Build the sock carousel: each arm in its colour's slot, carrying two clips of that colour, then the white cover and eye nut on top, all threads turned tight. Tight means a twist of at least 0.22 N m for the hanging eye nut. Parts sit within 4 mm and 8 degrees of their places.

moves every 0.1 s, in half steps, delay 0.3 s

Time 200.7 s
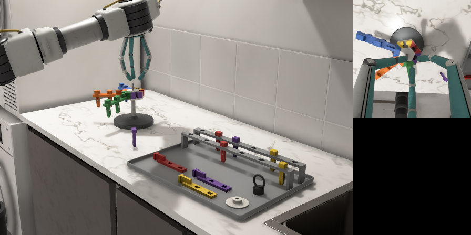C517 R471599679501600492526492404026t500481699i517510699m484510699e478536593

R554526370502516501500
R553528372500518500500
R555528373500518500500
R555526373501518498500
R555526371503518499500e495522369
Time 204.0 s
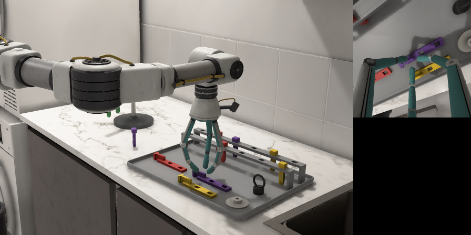C517 R526633561500600500472500404026t500481699i517510699m484510699e466558495

R499506502
R501514503
R501520503
R499520502t500502500i498499500m502498500
R497514501t500504500i496498500m504497500
Rm504497500
Rt500504500i496498500m504498500
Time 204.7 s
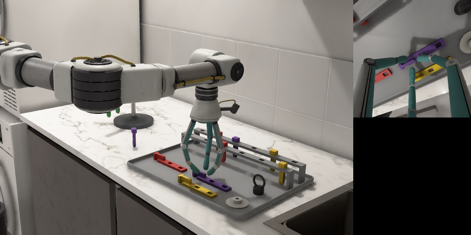C517 R526636562499600500472500404025t500481699i517510699m484510699e466558496

Rt500504500i497498500m504498500
R496498500t500504500i497498500m504498500
Rt500504500i497498500m504498500
Rt500504500i497498500m504498500
Rt500499500i496498500m501500500
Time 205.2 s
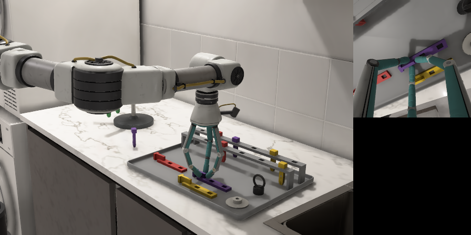C517 R526637562500600500472500404012t500488699i511507699m490506700e466558496

Rt500502499i496498499m505497498
Rt500507497i492495496m510494495
Rt500509497i492495496m511493495
Rm509493496
R496486503
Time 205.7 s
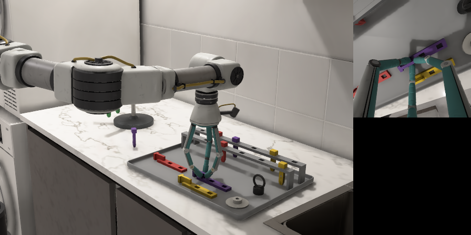C517 R526637562500600500472500404007t500489699i508505699m492505700e466558496

R495466506
R490442522
R479426543500502500500
R465426572500506500500
R451438596500508500500
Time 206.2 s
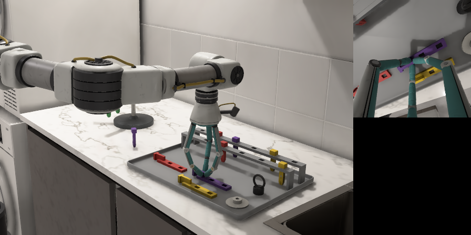C517 R526635562500600500472500404005t500491699i507504699m493505699e466558496

R443452614500510500500
R437462625500510500500m508492496
R438466628500510500500
R437466630499510502500
R436466627499512502500
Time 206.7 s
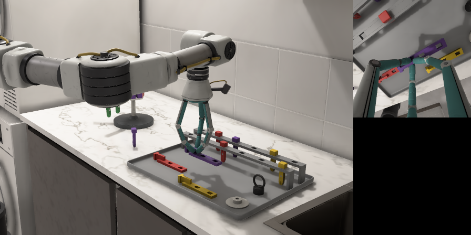C517 R518623578500600500467500405005t500491699i507504699m493505699e472555504

R436466627500512500500
R436466627500512500500
R436466627500510500500
R438464628500510500500
R438466628502510501500i493497497m508491496
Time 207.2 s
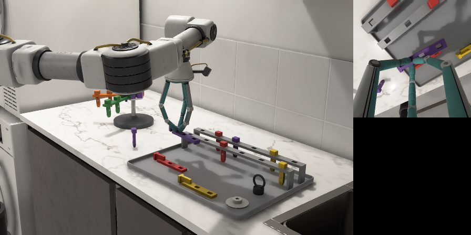C517 R506616604500600500460499408005t500491699i507504698m493504699e482553522

R438466628503510499500
R436466627503512499500
R436466627500512500500
R436466627500512500500i495496498
R436466627500510500500e488420616
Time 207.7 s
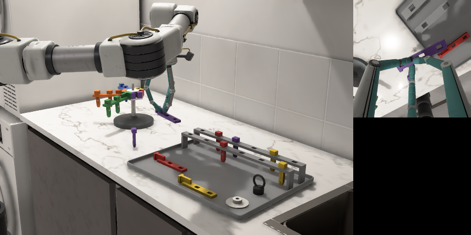C517 R494610630500600500453500412005t500491699i507504698m493504699e487550545

R436466627501510498500e481422617
R442466621501510498500e477434613
R443472613503510499500e478472605
R456484592
R466496566502504501500
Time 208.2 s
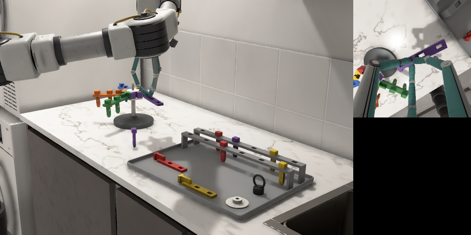C517 R481603656500600500447500415005t500491699i507504698m493504699e485538571

R476512540
R486524524
R491526514
hold
hold
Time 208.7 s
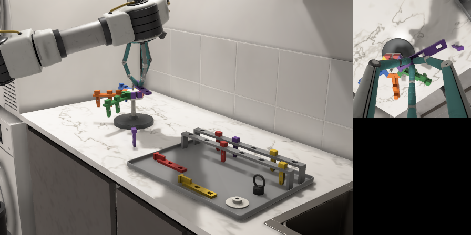C517 R473602672499600500443500418005t500491699i507504698m493504699e482537584

hold
R497498501
hold
hold
R496500498499500497500
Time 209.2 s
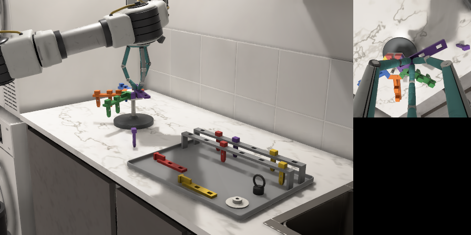C517 R473605673499600500443500418005t500491699i507504698m493504699e482538584

R497504496500498496500i496497498m508491496
R497506496
R496506498
R496510500
R496512500
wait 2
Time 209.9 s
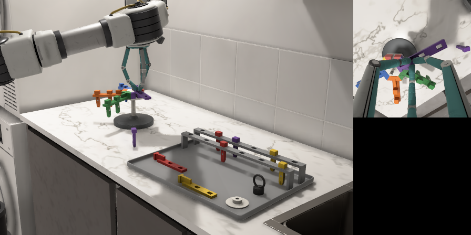C517 R473606672501600500444501417005t500491699i508504698m493504699e482539584

hold
hold
hold
R497508501
R497518501
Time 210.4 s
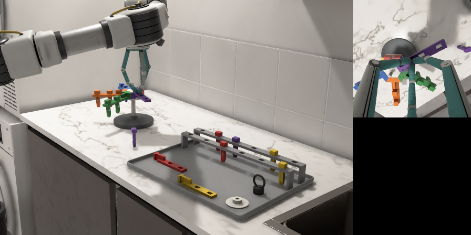C517 R473608672501600500444501417005t500491699i508504698m493504699e482539584

R497524501
R497520501t500506498i497498499m506493497
Rt500502499i499499499m502498499
Rt500499500i501500500m499500500
Rt500499500i501501500m499501500
Rt500498500i502501500m498501500
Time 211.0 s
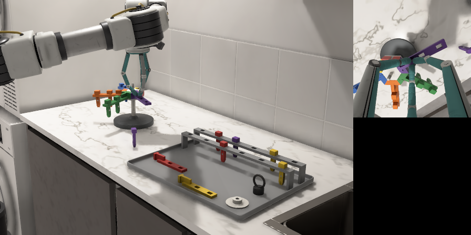C517 R473612673501600500444501417005t500490699i508504698m493504699e483541584

Rt500498500i502501500m498501500
Rt500495500i504503500m495503500
Ri504503500m495503500
Ri504502501
Rt500499500i502501501
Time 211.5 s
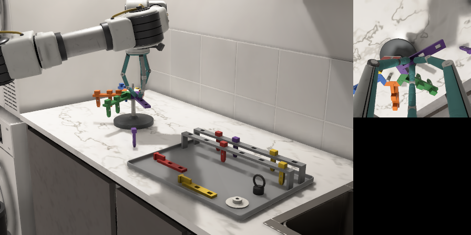C517 R473612673501600500444501417012t500487699i510505698m490506699e483541584

hold
hold
R496480498t500494500i505503500m495503500
R496462494
R496452485
R496458471
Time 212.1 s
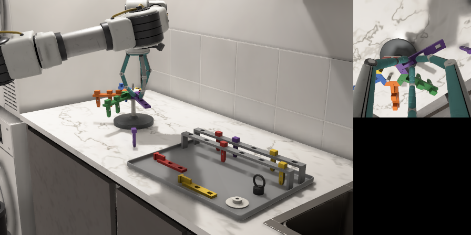C517 R473612673501600500444501417024t500482699i516509699m484509699e483541584

R496474454500502500500
R496492436500504500500
R497512410499510502500
R496528389499514502500
R496538376499516502500
